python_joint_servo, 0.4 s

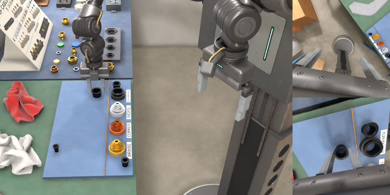R joints 75 75 -120 105 -47 -14 -121, 328 -522 47, 0 0 -100, -83 55 0, 41. L joints 133 24 -96 131 -70 36 -158, 363 136 465, 0 0 -100, 0 -100 0, 110. Torso joints 903. Camera 895 547 1020, -47 -60 -65, -80 60 2
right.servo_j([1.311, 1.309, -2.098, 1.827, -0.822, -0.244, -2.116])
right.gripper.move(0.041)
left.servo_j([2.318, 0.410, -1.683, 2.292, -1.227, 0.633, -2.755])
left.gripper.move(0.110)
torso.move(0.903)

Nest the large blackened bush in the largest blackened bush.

right.servo_j([1.341, 1.332, -2.085, 1.862, -0.866, -0.247, -2.104])
right.gripper.move(0.030)
left.servo_j([2.319, 0.412, -1.682, 2.295, -1.227, 0.633, -2.753])
